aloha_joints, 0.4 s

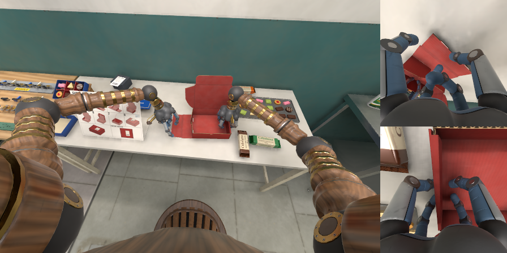R joints 41 55 -87 86 54 -90 -5, 713 -190 871, 1 -1 -100, 66 75 0, 45, tips 0 -32 179, 31 0 179, 7 33 179, -32 0 179. L joints 52 76 -109 100 85 -58 -39, 655 169 911, 2 -34 -94, -7 94 -34, 28, tips 0 33 180, 89 0 179, 0 -15 179, 26 0 114. Torso joints 450. Base. Head 5 55. Camera 106 9 1683, 57 5 -82, 9 -100 0
[0.902, 1.325, -1.910, 1.738, 1.485, -1.004, -0.672, 0.15, 0.000, 0.033, 0.180, 0.089, 0.000, 0.179, 0.000, -0.015, 0.179, 0.026, 0.000, 0.114, 0.715, 0.965, -1.513, 1.504, 0.948, -1.572, -0.088, 0.23, 0.000, -0.032, 0.179, 0.031, 0.000, 0.179, 0.007, 0.033, 0.179, -0.032, 0.000, 0.179, 0.450, 0.000, 0.000, 0.000, 0.086, 0.961]

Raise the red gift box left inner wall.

[0.900, 1.315, -1.915, 1.725, 1.479, -1.001, -0.681, 0.14, 0.000, 0.033, 0.180, 0.090, 0.000, 0.179, 0.000, -0.015, 0.179, 0.026, 0.000, 0.114, 0.701, 0.960, -1.530, 1.479, 0.932, -1.571, -0.081, 0.24, 0.000, -0.031, 0.178, 0.049, -0.003, 0.185, -0.005, 0.036, 0.182, -0.030, 0.001, 0.179, 0.448, 0.000, 0.000, 0.000, 0.085, 0.961]
